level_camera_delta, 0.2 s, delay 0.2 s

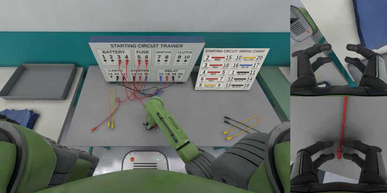R 57 762 230, 3 100 -6, 86 0 51, 21, tips 18 -19 131, 18 18 130, -18 19 131, -18 -18 130. L -641 613 154, 4 100 7, -89 1 45, 33, tips 19 25 131, 18 -24 131, -18 -24 131, -18 24 131. Base. Head 0 60. Camera 1589, 0 87 50, 100 0 0

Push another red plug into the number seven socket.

R499513500500501500488t500506500i500495500m500493500r500506500 L500500500500500500499i500500500m500500500r500500500
